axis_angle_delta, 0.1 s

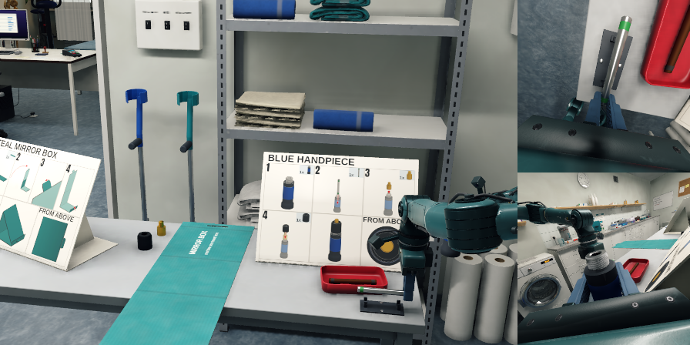R 433 -83 148, 43 90 0, 90 -43 0, 42. L 472 123 46, -1 0 -100, 34 -94 0, 11. Base. Camera 207 1359 745, 44 -84 -32, -88 -47 1

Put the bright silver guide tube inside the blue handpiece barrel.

right position: 0.0 0.0 0.1; gripper: 3.2
left position: -0.2 -0.9 4.1; rotation: -0.32 0.80 0.50 6.3; gripper: 0.0
